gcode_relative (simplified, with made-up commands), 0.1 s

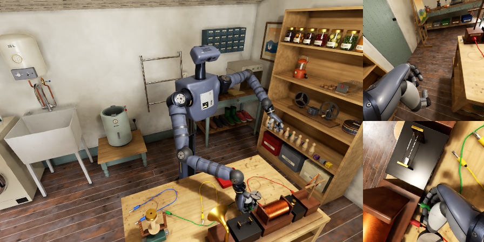R 659 -210 891, 57 57 -59, -18 -62 -77, 0, tips 13 36 104, 18 58 108, 6 45 63, -10 43 56, -22 42 51. L 436 403 1004, 10 -35 -93, -97 -26 0, 14, tips 17 -26 106, 17 -68 108, 7 -44 74, -10 -40 66, -21 -40 59. Base. Camera 895 -862 1798, -67 54 -50, 65 76 -4

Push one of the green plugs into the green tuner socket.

T1 G91 G1 X0.6 Y-0.2 Z0.2 A0.0 B0.0 C0.0 S0.0
T2 G91 G1 X0.0 Y0.0 Z0.0 A0.0 B0.0 C0.0 S14.2
M100 (base) 0.3 0.0 0.0
